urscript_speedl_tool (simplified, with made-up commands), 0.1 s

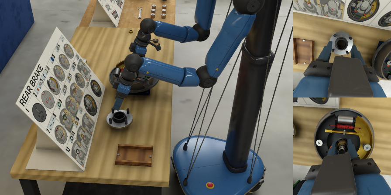R -77 1050 1561, -34 94 -7, -19 0 98, 34. L -136 1044 1259, -34 94 3, 8 0 100, 62. Base. Camera 2038, -1 63 78, 100 1 0

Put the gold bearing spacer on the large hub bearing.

right: speedl(in_tool([0.000, 0.000, 0.000, 0.00, 0.00, 0.00]), a=5)
right: rq_move(125)
left: speedl(in_tool([0.000, 0.000, 0.000, 0.00, 0.00, 0.00]), a=5)
left: rq_move(87)
set_base([0.000, 0.000, 0.00])
